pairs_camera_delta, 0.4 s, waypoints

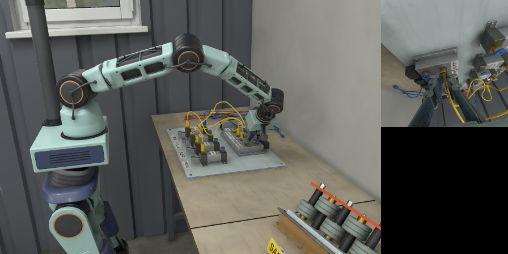R 237 43 1432, -17 47 87, -96 12 -25, 13. Base. Camera 1454, -3 -94 -33

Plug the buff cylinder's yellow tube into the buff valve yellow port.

position x=+0 y=+25 z=+9 rotation rx=-2.5 ry=+0.0 rz=+0.1 grip=-13 | base forward=+0 left=+0 turn_left=+0.0
